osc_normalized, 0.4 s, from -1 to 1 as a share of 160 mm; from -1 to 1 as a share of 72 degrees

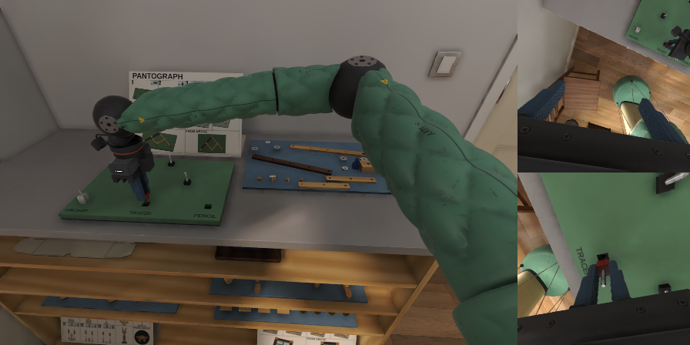R 672 240 59, 0 0 -100, 99 -16 0, 17. L 548 542 485, 0 0 -100, 0 -100 0, 110. Base. Head -6 34. Camera 149 -4 464, 82 -10 -57, -11 -99 1

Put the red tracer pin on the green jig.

[0.002, 0.005, -0.013, -0.008, -0.006, 0.000, 1.00, -0.001, 0.002, 0.000, 0.000, 0.000, 0.000, -1.00, 0.000, 0.000, 0.000, 0.000, 0.000]
